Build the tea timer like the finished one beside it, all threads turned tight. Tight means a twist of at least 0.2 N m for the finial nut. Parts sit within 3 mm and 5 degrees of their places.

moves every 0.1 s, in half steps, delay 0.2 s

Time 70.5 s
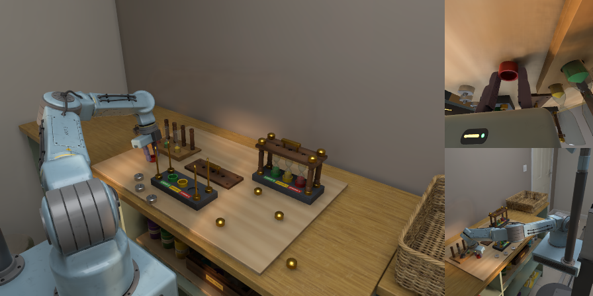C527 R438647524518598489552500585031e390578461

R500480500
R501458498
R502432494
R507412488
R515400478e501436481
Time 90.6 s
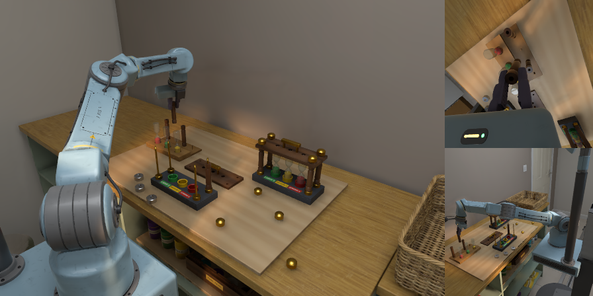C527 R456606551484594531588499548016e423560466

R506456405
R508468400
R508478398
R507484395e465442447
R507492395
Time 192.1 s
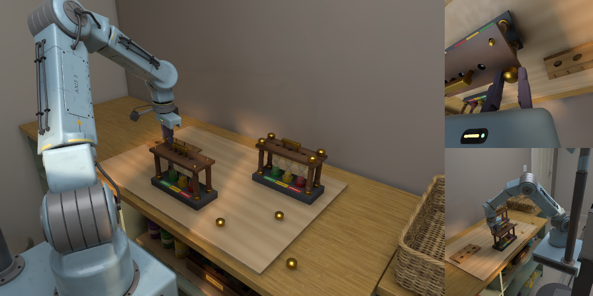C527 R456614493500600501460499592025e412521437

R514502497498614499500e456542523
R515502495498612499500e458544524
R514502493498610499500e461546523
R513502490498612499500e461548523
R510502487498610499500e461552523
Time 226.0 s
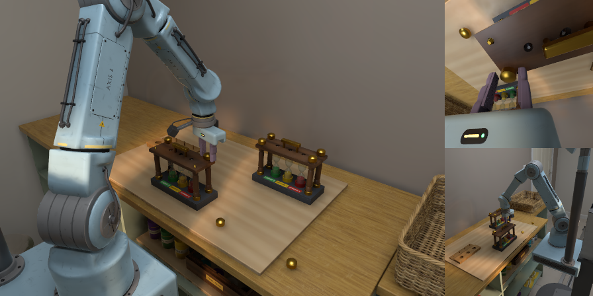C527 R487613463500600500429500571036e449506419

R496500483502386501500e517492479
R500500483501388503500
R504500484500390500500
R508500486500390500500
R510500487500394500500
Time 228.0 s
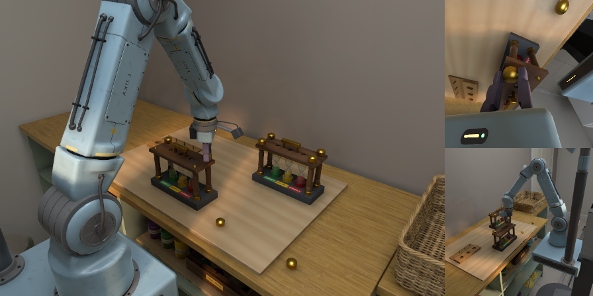C527 R490614457501600500482500402025e464503406

R493500508500614500500
R494500509500612500500e470504522
R496500509498612499500
R498500510498612499500
R500500511500612500500
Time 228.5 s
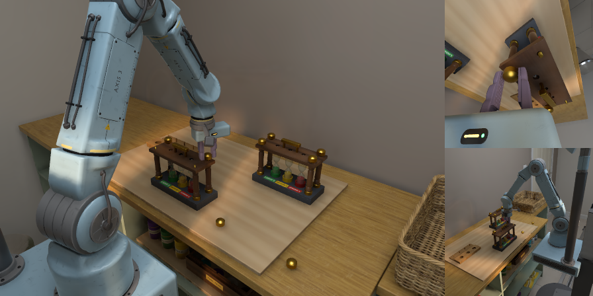C527 R487614459500600500403500476025e455504412

R504502510500612500500
R505502509498612499500
R508502507498614499500
R510502506498614499500
R511502504500610500500e474512528
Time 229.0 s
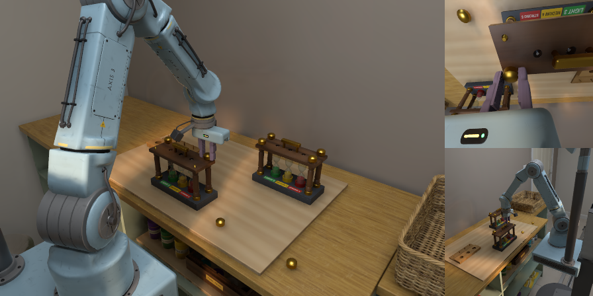C527 R488614462500600500425500566025e451505417

R512502503500612500500
R512502498498610499500
R512502496497610501500
R511502494497612501500
R510502491498614499500
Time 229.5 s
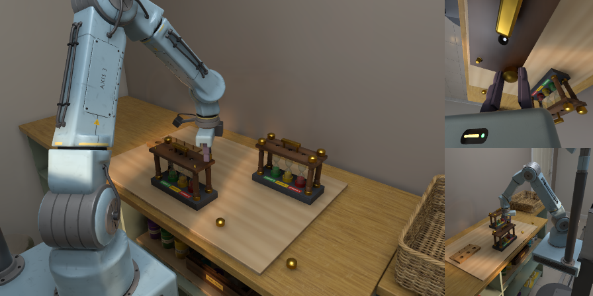C527 R491614463500600500521500598025e444508424

R508502490498612499500
R506502490500612500500e461524534
R504502489500612500500
R501502487498610499500
R498502488498612499500
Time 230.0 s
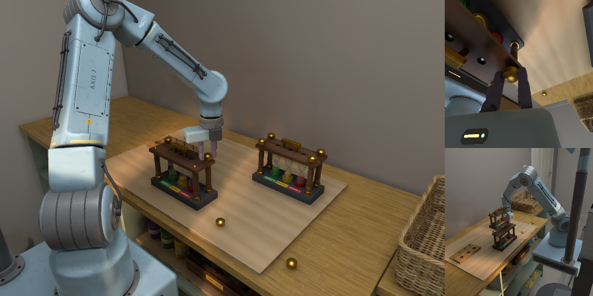C527 R493614461500600501596500528025e435513431

R496502488498610499500
R496502490500610500500
R493502491500610500500
R492502493498614499500
R491502496498612499500
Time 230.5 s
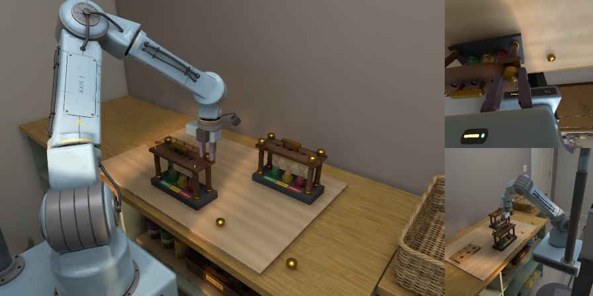C527 R492614457500600501563501423025e421525443

R490502498498612499500
R492502499498598499500
R496502500498554499500
hold
hold
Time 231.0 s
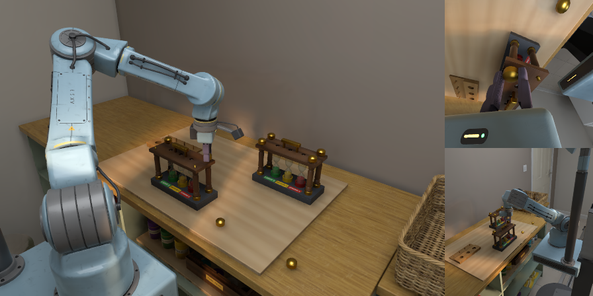C527 R490614457500600500483501402025e412538452

R502502501500500500511
hold
hold
hold
R502502501
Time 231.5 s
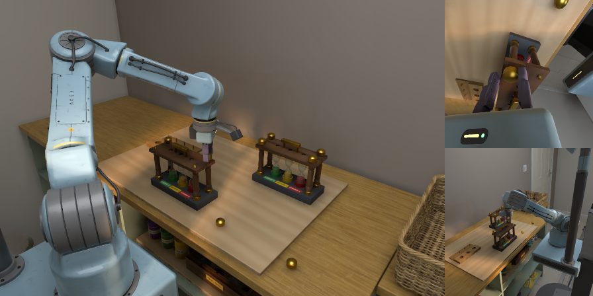C527 R490614457501600501479501402036e411539453

R503502497498484499500e504500501
R506502491500464500500
R507500492500434500500
R512500496500406500500
R516500504500390500500
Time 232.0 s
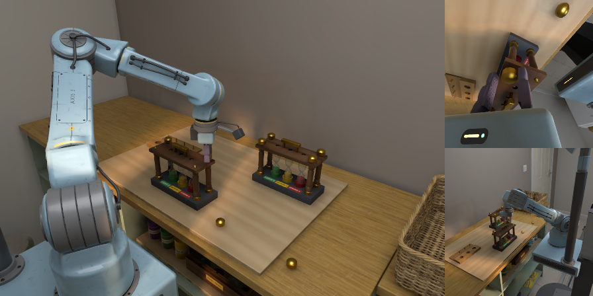C527 R491614456501600500506500400036e413535451

R516500509500386500500
R511498511500386500500
R507498514502386501500
R507500516502386501500
R504500517500388500500
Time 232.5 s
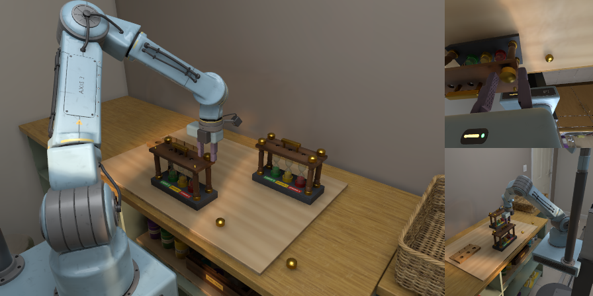C527 R494614458500600500590500457036e426520440

R500500517500390500500
R496498516502388501500
R492498514502386501500
R488500513500386500500
R487500510500386500500
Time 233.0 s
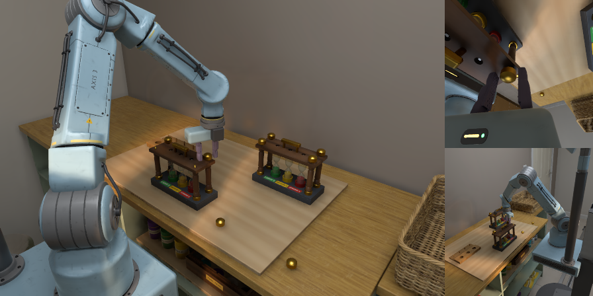C527 R494614462500600501587500550036e435513432

R486500507500388500500
R483500504500388500500
R483500500500390500500
R484500496500388500500e519488475
R485500494500388500500e518490477
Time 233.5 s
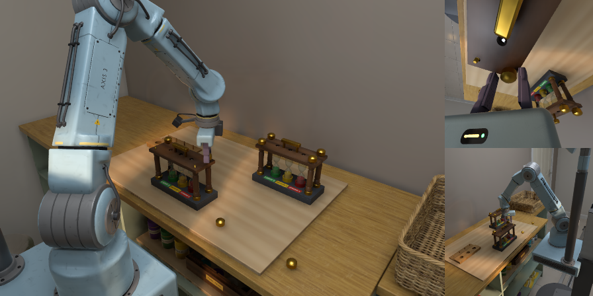C527 R490614464500600500485500599036e445507423

R486500492500386500500e520490476
R490498487499390502500e521488474
R491500484499388502500
R493500484502388501500
R498500484502388501500
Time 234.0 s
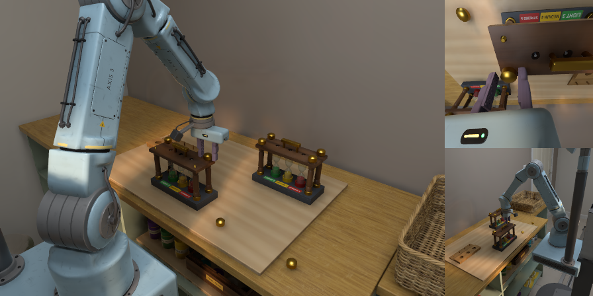C527 R486614461500600499406500535036e451505416

R503500482500388500500
R506500485500390500500
R508498486502392501500
R511500489502394501500
R514500491500394500500
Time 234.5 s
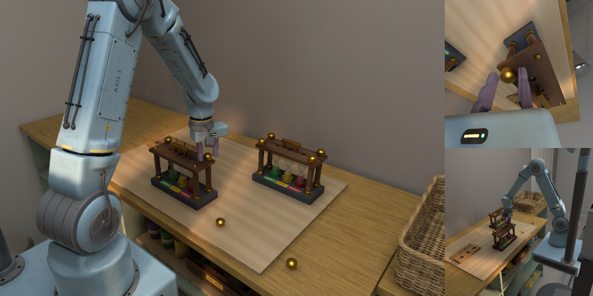C527 R487614457500600500424500434036e458503409

R512500496500404500500
R512500503500422500500
R509502506500450500500
hold
R500500500500496500464
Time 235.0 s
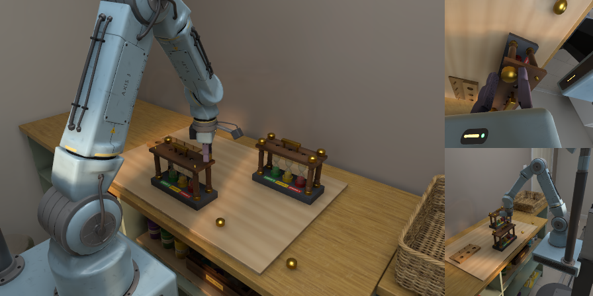C527 R490614456501600500493500400036e464503406

hold
hold
hold
hold
hold
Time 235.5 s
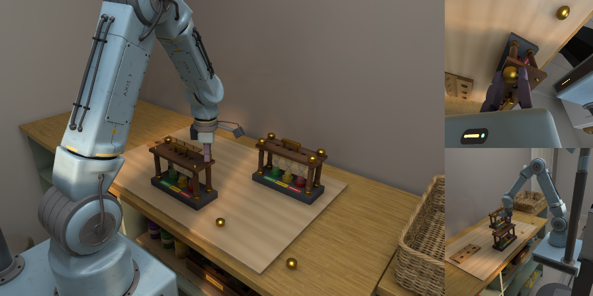C527 R490614457501600500496500400025e464504406

R498500499499526502500
R493500501500570500500e478498513
R490500503500598500500
R490500504500610500500
R491500507498614499500
R494500509498612499500
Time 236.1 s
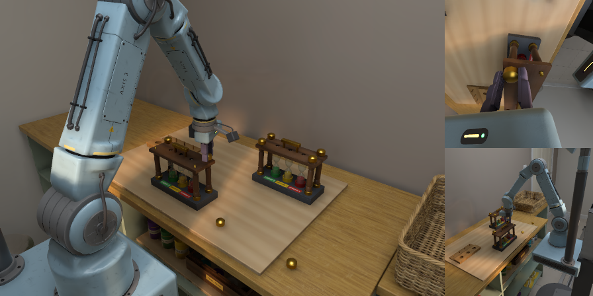C527 R489614457500600500453500412025e461503408

R496500509498614499500
R498500510500614500500
R500500511500612500500e471506525
R503500510498610499500
R505500509498612499500
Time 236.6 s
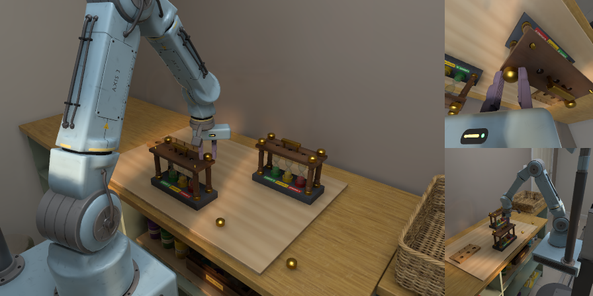C527 R487614460500600500400500510025e453504415

R508500507498614499500
R510500506498616499500
R511500504498614499500
R513500501500612500500
R512500498500610500500e471514529
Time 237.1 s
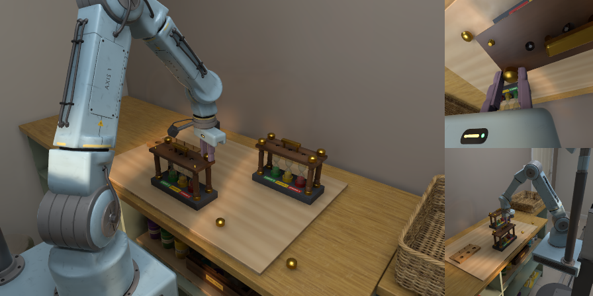C527 R489614463500600500462500592025e446507422

R512502496498612499500e466518532
R511502494498612499500e469518529
R510502491498614499500e469518529
R509502488497610501500e466520532
R505502487497612501500
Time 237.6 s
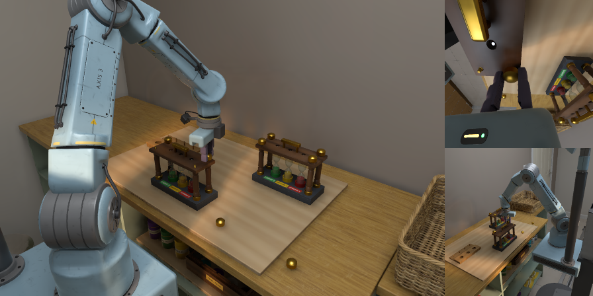C527 R492614462500600501562500578025e438511429

R503502486498612499500
R501502486498612499500
R499502487498614499500
R496502488500610500500
R494502489500612500500
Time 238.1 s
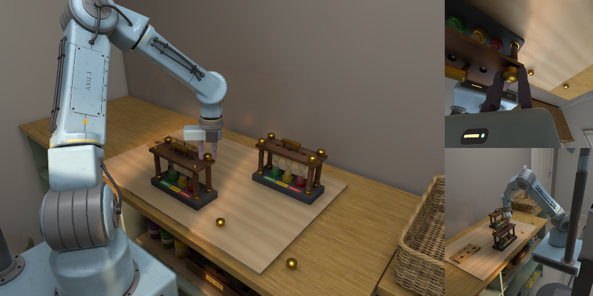C527 R493614459500600501598500483025e427519439

R491502490498614499500
R490502492498612499500
R490502494498612499500
R488502497498612499500
R492502499498588499500
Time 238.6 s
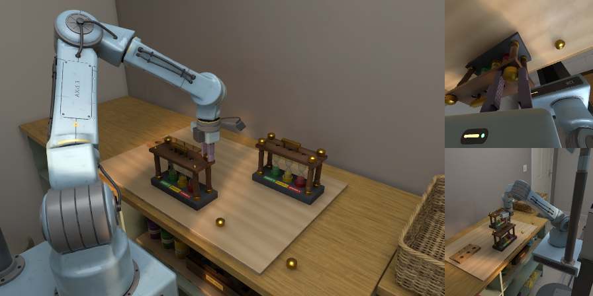C527 R492614457500600501542500409025e417530447

R496502500498546499500
hold
hold
R500502500500500500511
hold
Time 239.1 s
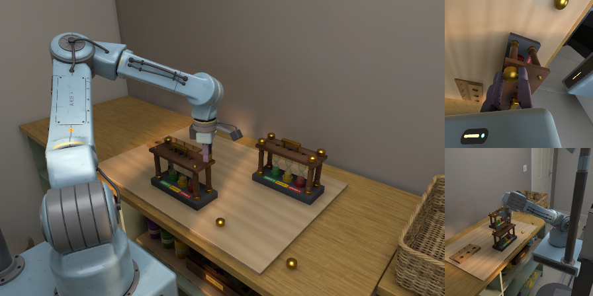C527 R490614457501600500480500402025e410541454

hold
hold
R502500501499496502500
R504500495500482500500e504500501
R506498491500462500500
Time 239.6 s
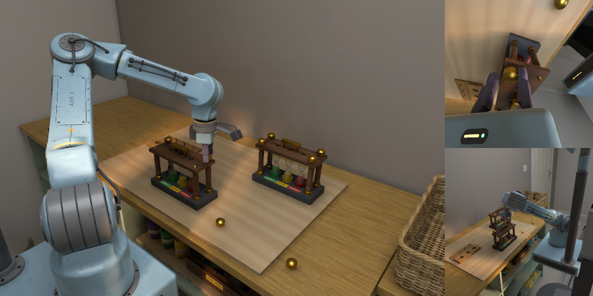C527 R490614457501600500480500402036e411541454

R507498494500432500500
R513500499500404500500
R516500504500392500500
R514500508502388501500
R511498511502388501500
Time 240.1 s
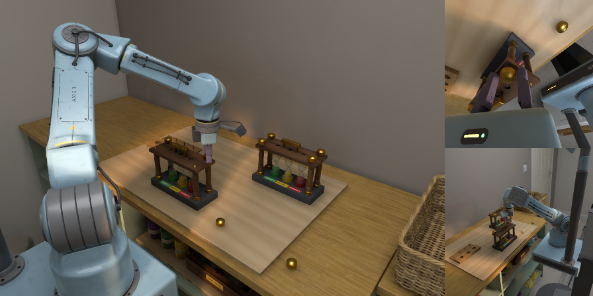C527 R492614456500600500539500408036e417530448

R509498514500390500500
R507500516500390500500
R502500516502392501500
R499498514502392501500
R496498516500392500500
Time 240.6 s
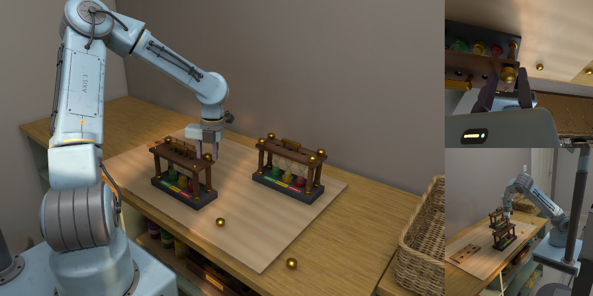C527 R495614459500600500600500490036e430517437

R494500515500392500500
R490500513502390501500
R487500510502390501500
R484500507500390500500
R483500504500388500500
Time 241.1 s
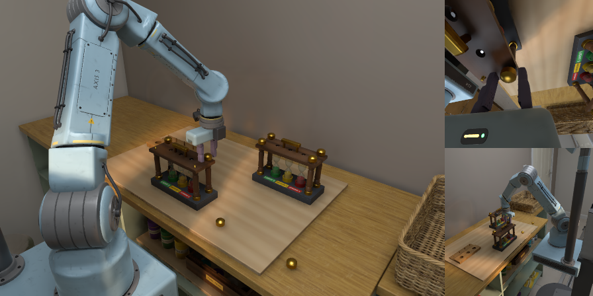C527 R493614463500600501559500581036e440511428

R485500500500392500500
R484500498500390500500e518488477
R483500493500390500500
R487498490500392500500
R490498487500390500500
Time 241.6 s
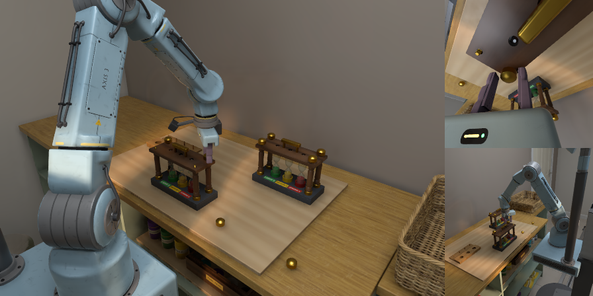C527 R489614464500600500468500595036e445507423

R491500486499390502500
R493500484500390500500
R498500484502392501500
R500500483502390501500
R506500485500390500500
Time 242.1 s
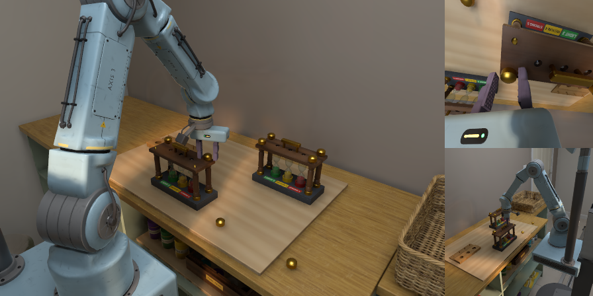C527 R486614460500600499400500509036e453504413

R508500486500388500500
R509500488500392500500
R513500490500394500500e521500485
R512500496499408502500e518502492
R511500504499432502500
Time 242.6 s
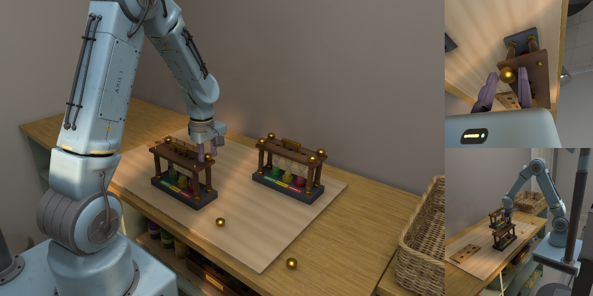C527 R488614456501600500443500418036e460503408

R507500505502464501500
R502500501502488501464
R500500500
hold
hold
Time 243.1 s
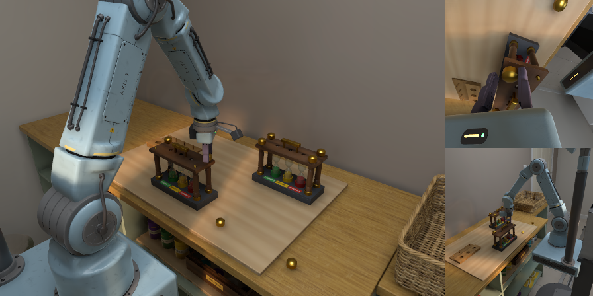C527 R490614456500600500482500402029e462503407

R498500499500506500500
R496500500498542499500
R491500501498584499500
R490500504498606499500
R491500507500612500500
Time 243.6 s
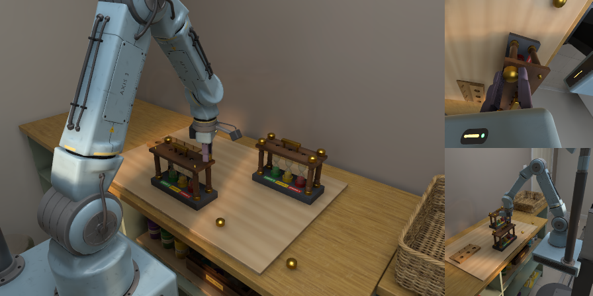C527 R489614457501600500461500408025e460503409

R493500508500612500500
R496500509498610499500
R498500510498614499500
R500500511500614500500e473506526
R503500510500614500500e472508527
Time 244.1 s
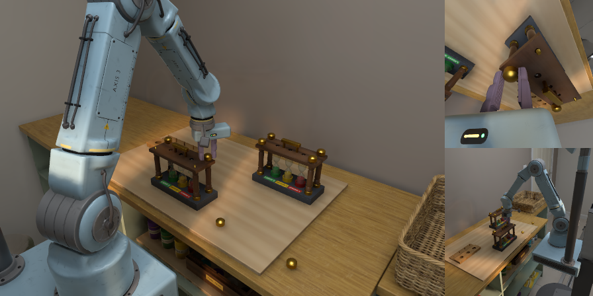C527 R487614459500600500402500479025e455504413

R505500509498614499500e474510526
R508500507498614499500e474510526
R509500506500612500500e474512526
R510500502498612499500
R511500500497614501500
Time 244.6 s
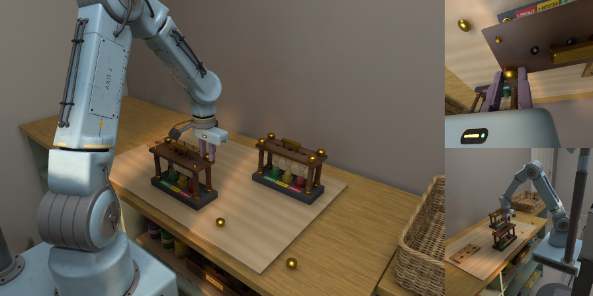C527 R488614462500600500435500576025e448506420

R512502498497614501500
R512502496498614499500
R509500493498610499500
R510502491498612499500
R507502488498614499500e460524536
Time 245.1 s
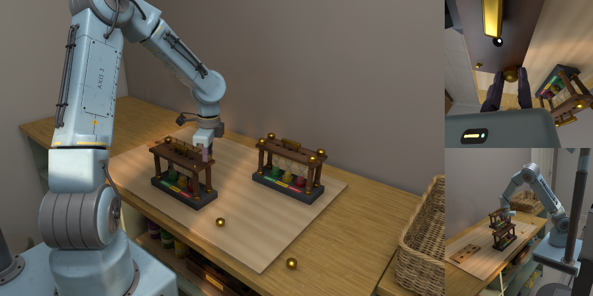C527 R492614463500600500545500589025e439510428

R505502487498614499500e459528538
R503502486499616502500e457532537
R501502487499614502500e457536539
R499502487498612499500e456538541
R496502488498612499500e454542540
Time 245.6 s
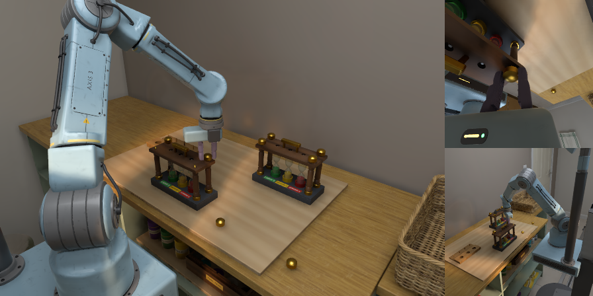C527 R493614460500600501599500512025e430516436

R494502489498614499500
R493500491498608499500
R493502495500578500500
R496502499500530500500
hold
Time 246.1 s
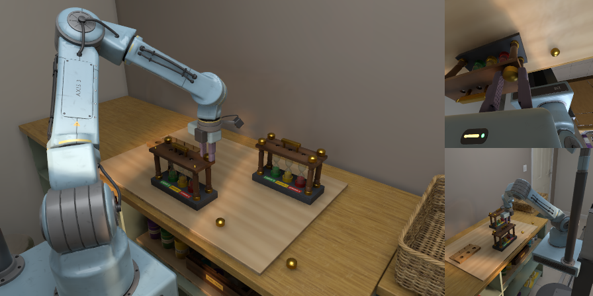C527 R492614457500600500559500419026e418528446

hold
R496502499500538500500
R493502497498578499500
R490502498497592501500
R491502501500586500500
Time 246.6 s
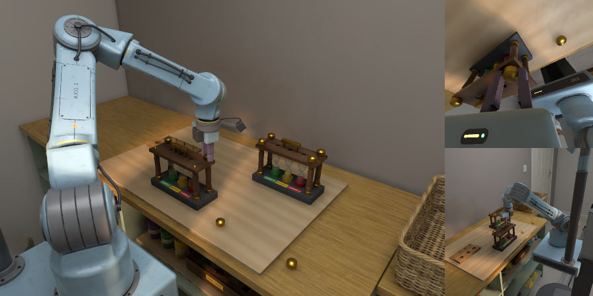C527 R491614457501600501538500407025e415532449

R496502500500554500500
hold
hold
R500502500500500500510
R500502500500500500509
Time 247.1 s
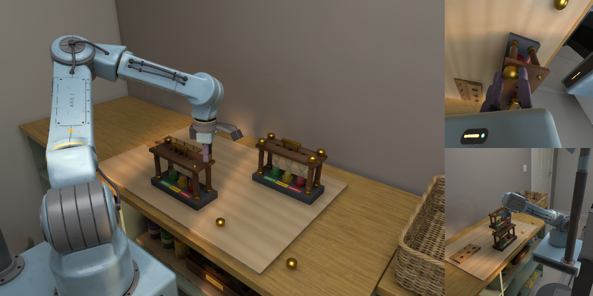C527 R490614457500600500481500402025e410542455

hold
hold
R502500501500498500500
R503498499500484500500e500510506
R503494497500472500500
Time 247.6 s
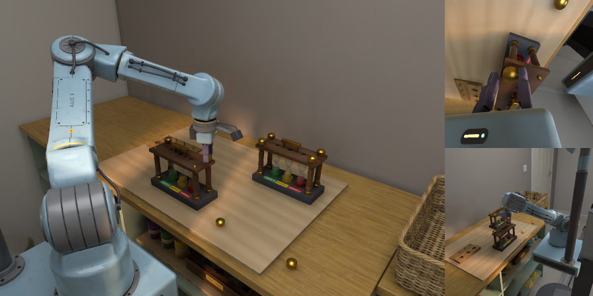C527 R490614457500600500481500402034e410542455

R501484496500478500500
R504470495500488500500
R511464489500476500500
R520466476500454500500
R537478455500426500500
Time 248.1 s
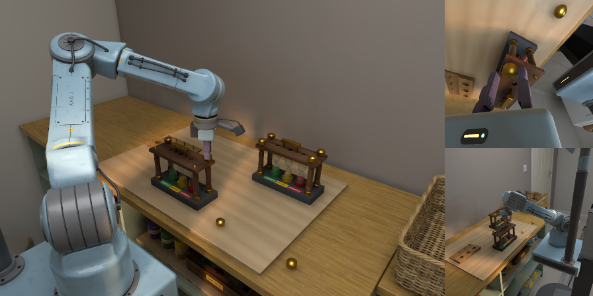C527 R490609456500600500498500400034e411537452

R552496439502408501504
R559510433502400501500
R558516431500396500500
R555520433500398500500
R556522436502398501500
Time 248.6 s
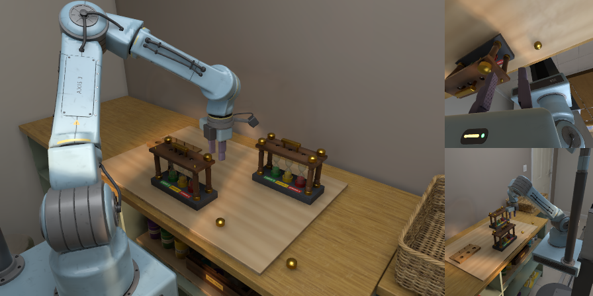C527 R501607443500600501562500422038e427521441

R556526436503400499500
R553528437501402498500
R552530439500402500500
R553532442500402500500
R552536441500402500500
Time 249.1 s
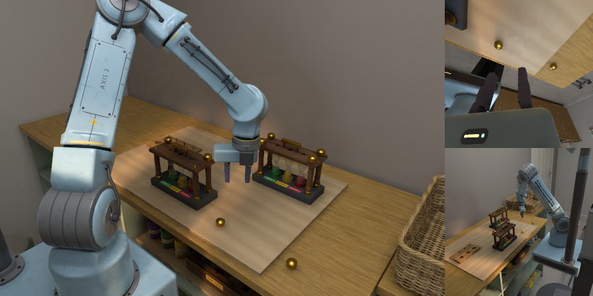C527 R516614425500600501600500505038e453511426

R549538442500402500500
R549544442500402500500
R548546444502402501500
R545552447502402501500
R541556452501406498500
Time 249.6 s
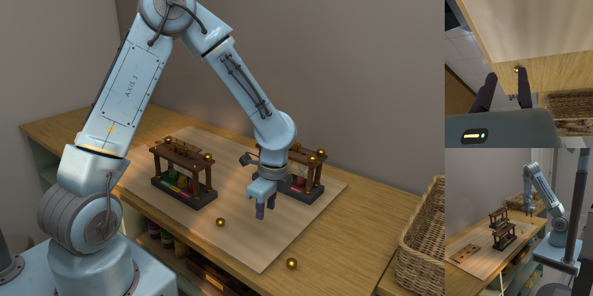C527 R532626407499600500547500588038e481513410

R529554464501420498500
R517544479501438498500
R508530490500460500500
R502520494500476500500
R501510498500490500500
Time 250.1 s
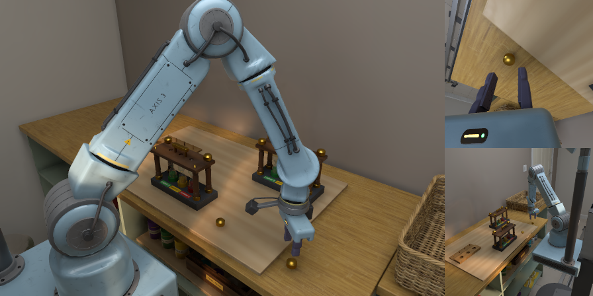C527 R540639397499600500475500597038e497519400

hold
hold
hold
R499514497
R498530495499502497500
